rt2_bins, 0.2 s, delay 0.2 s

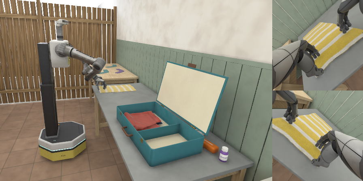R 474 -87 44, 6 1 -100, 98 17 6, 50, tips 13 18 134, 25 84 136, 7 84 136, -11 84 131. L 472 93 44, 5 -1 -100, -99 14 -5, 49, tips 13 -18 134, 25 -83 135, 7 -83 136, -11 -84 132. Base. Camera 185 -2140 685, 32 90 -30, 95 -32 5

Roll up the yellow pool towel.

0 128 128 121 128 128 128 133 128 128 128 128 128 128 128 128 128 128 128 128 128 128 121 128 128 128 134 128 128 128 128 128 128 128 128 128 128 128 128 128 128 128
